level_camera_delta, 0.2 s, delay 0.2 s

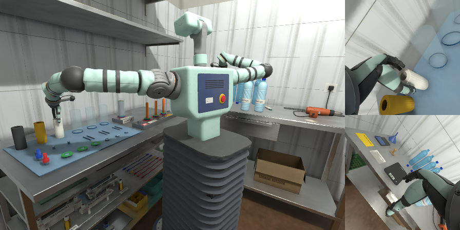R 384 78 1341, 0 100 1, 37 -1 93, 81, tips 13 -10 103, 18 89 104, 3 90 105. L -622 281 869, 0 100 0, 69 0 -73, 56, tips 13 -4 105, 20 -73 106, 6 -74 106. Base. Camera 393, 1 26 97, 100 -3 0

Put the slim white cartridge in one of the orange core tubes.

R500500500500500500500 L500512500500500500499t500500500i500500500m500500500 B500500500
